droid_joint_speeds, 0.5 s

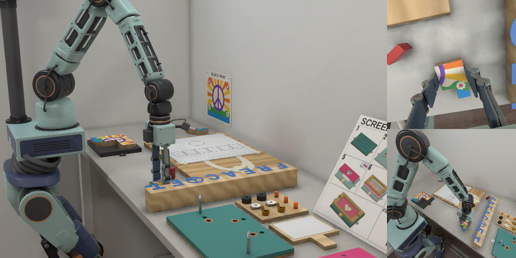R joints 42 31 -13 120 13 31 -68, 278 -332 34, 0 0 -100, 7 -100 0, 54. Torso joints 353. Base. Camera -283 -1800 586, 40 88 -24, 91 -42 -1

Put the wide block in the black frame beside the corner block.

[-0.11, -0.24, -0.07, 0.06, -0.09, 0.17, 0.11, 0.66, 0.000, 0.000, 0.000, 0.000]
